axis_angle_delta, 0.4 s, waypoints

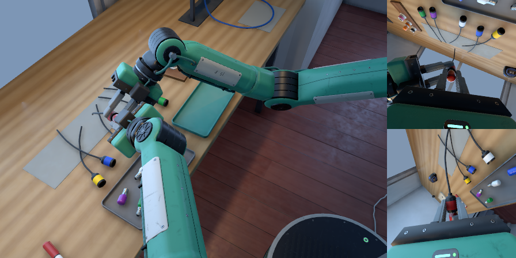R 797 21 1006, 48 59 -66, -65 -26 -71, 25. L 768 42 1020, 73 -44 -52, 35 90 -27, 21. Camera 456 411 1578, 20 -57 -80, -95 -33 0

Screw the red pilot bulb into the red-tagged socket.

right position: -0.1 0.0 -0.1; rotation: -0.74 0.17 0.65 0.6; gripper: 1.3
left position: 0.1 0.0 0.0; rotation: 0.74 -0.44 -0.51 38.8; gripper: 1.6
